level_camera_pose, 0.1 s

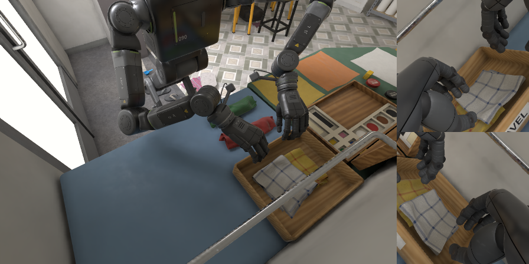R 161 527 294, 31 93 -20, 78 -36 -51, 30, tips 15 24 124, 21 69 125, 4 69 125, -13 70 121, -28 72 109. L 269 525 360, 3 93 -37, -8 37 93, 30, tips 15 -24 124, 21 -70 126, 4 -70 125, -13 -69 121, -28 -72 110. Base. Camera 663, -2 82 57, 100 2 0
R540632324531593480578464449030t500500500i500500500m500500500r500500500l500500500 L567631340503593463492537593030t500500500i500500500m500500500r500500500l500500500 B500500500

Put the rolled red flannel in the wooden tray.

R539630325531593479578463449030m500499500r500500501 L567630341504593463492537592030t500501500l500501500
